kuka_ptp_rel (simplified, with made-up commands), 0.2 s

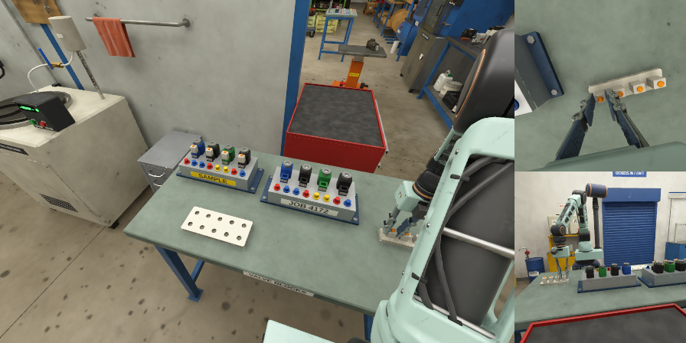R joints 2 30 -22 111 17 42 -33, 459 -157 52, 0 0 -100, -1 -100 0, 27. Torso joints 400. Base. Head 17 44. Camera -1 159 641, 69 21 -69, 29 -96 0

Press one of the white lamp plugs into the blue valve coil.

PTP_REL {A1 -0.04, A2 0.03, A3 -0.04, A4 -0.10, A5 -0.05, A6 0.16, A7 0.07}
GRIP(12.9)
